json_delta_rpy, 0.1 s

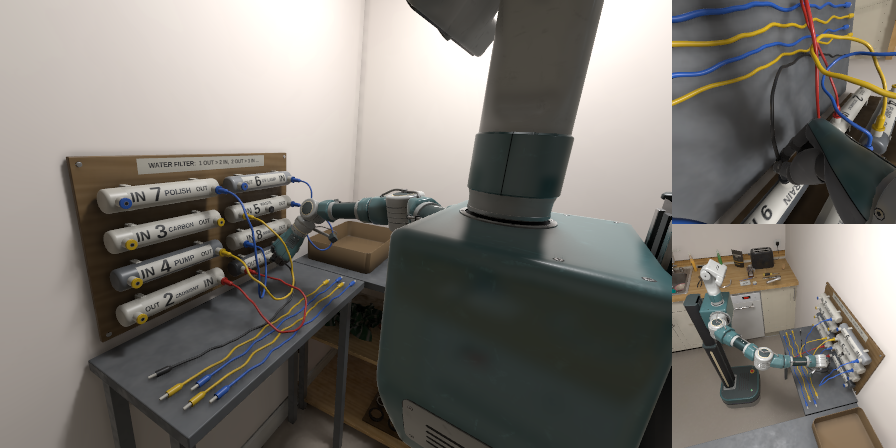R 739 -351 93, 69 -20 -69, -19 88 -44, 0, tips 16 41 125, 17 51 125, 7 45 62, -10 43 56, -22 42 51. Base. Camera 6 312 505, 58 -77 -27, -79 -61 5

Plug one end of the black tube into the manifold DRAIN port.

{"arm": {"position": {"x": 0.7, "y": 0.3, "z": -0.5}, "rotation": {"roll": 0.0, "pitch": -0.1, "yaw": 0.0}}}
